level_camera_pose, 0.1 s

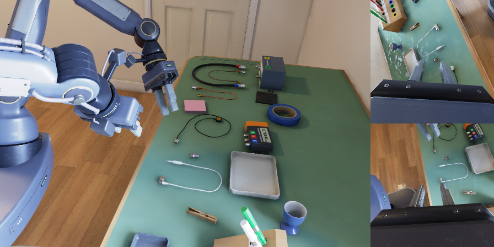R -108 383 546, 22 81 55, 95 -5 -31, 36. L -27 453 748, 32 74 -59, -55 65 52, 36. Camera 586, 2 56 83, 100 -4 0
R473596387522581555595495469036 L493613437532574441445565552036

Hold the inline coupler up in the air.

R473596387522580555595496469036 L498616434528580448452559565036
